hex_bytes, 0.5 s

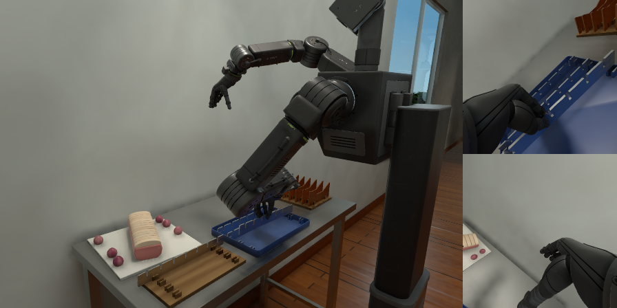R -42 88 1194, 0 100 0, -73 0 69, 81, tips 13 -10 103, 18 89 104, 3 90 105, -11 90 102, -24 88 86. L 140 494 1095, 5 100 5, 63 1 -78, 0, tips 13 -31 105, 18 -43 106, 3 -44 104, -10 -40 103, -23 -41 92. Base. Camera 572, 0 23 97, 100 -2 0

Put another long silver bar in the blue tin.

8008008008008008000008008008008008008008008008008008008008008008008088068E47FE8027EEFFF800800800800800800800800800800800800800800800800800800
